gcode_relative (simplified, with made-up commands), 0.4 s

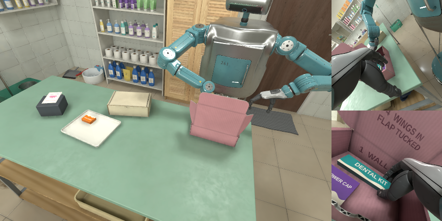R 501 -44 801, 14 17 -98, 99 0 14, 31, tips 16 23 124, 21 69 126, 4 69 125. L 350 194 913, 3 -14 -99, -17 98 -14, 82, tips 15 2 125, 21 -95 125, 5 -95 125. Base. Camera 1211 -10 1465, -73 -28 -63, -38 93 3

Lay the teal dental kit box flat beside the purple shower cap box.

T1 G91 G1 X0.0 Y0.0 Z0.0 A0.0 B0.0 C0.0 S35.1
T1 M100 (thumb) -0.6 -12.5 2.0
T1 M100 (index) 0.4 9.1 1.9
T1 M100 (middle) 0.0 5.8 1.1
